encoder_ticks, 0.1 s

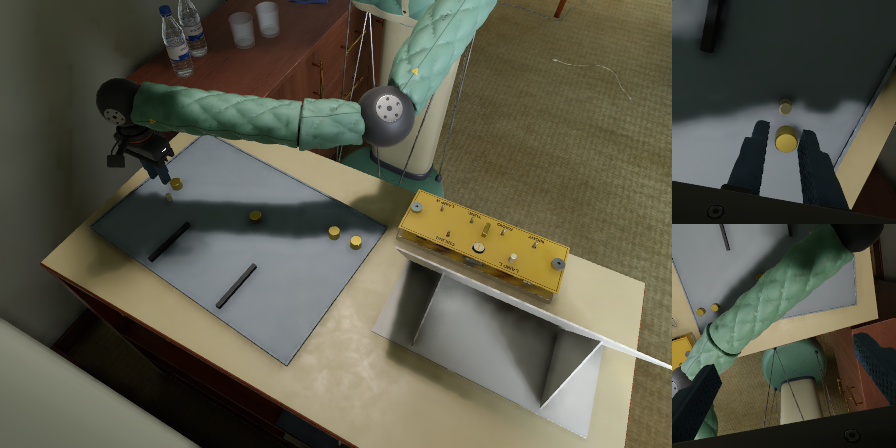R joints 115 35 -94 101 -68 96 -113, 736 -83 1364, 0 0 -100, 0 -100 0, 110. L joints 64 -1 -71 67 58 -96 66, 834 -230 914, -1 0 -100, 7 -100 0, 25. Torso joints 773. Camera 1184 457 1660, -49 -30 -82, -53 85 1
3356,2443,975,3200,1269,3138,761,110,2776,2037,1243,2813,2709,954,2798,25,773

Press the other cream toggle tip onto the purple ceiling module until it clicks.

3356,2443,975,3200,1269,3138,761,110,2772,2033,1241,2803,2703,964,2794,25,773
